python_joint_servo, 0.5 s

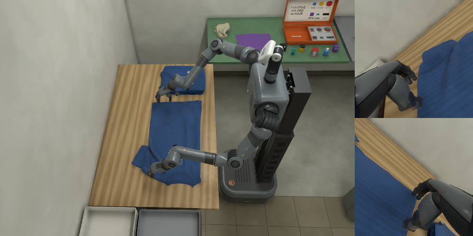R joints 63 58 -98 83 36 -30 79, 674 -254 68, 1 0 -100, 100 2 1, 64, tips 17 6 124, 27 87 125, 6 87 125, -16 87 121. L joints 23 23 -11 74 18 -57 14, 675 319 68, 0 0 -100, -100 -3 0, 45, tips 17 -16 123, 26 -78 125, 6 -78 124, -15 -78 121. Torso joints 746. Base. Camera 443 1104 1758, 6 -58 -81, -100 -4 -5
right.servo_j([1.102, 1.004, -1.709, 1.442, 0.627, -0.518, 1.374])
right.gripper.move(0.064)
right.move_thumb(0.017, 0.006, 0.124)
right.move_index(0.027, 0.087, 0.125)
right.move_middle(0.006, 0.087, 0.125)
right.move_ring(-0.016, 0.087, 0.121)
left.servo_j([0.410, 0.402, -0.184, 1.298, 0.319, -1.002, 0.241])
left.gripper.move(0.045)
left.move_thumb(0.017, -0.016, 0.123)
left.move_index(0.026, -0.078, 0.125)
left.move_middle(0.006, -0.078, 0.124)
left.move_ring(-0.015, -0.078, 0.121)
torso.move(0.746)
base.move(0.000, 0.000, 0.000)

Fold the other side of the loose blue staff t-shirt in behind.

right.servo_j([1.045, 0.943, -1.692, 1.358, 0.577, -0.490, 1.394])
right.gripper.move(0.065)
right.move_ring(-0.016, 0.086, 0.121)
left.servo_j([0.415, 0.381, -0.200, 1.220, 0.306, -0.929, 0.240])
left.gripper.move(0.046)
left.move_middle(0.006, -0.077, 0.124)
left.move_ring(-0.016, -0.078, 0.121)
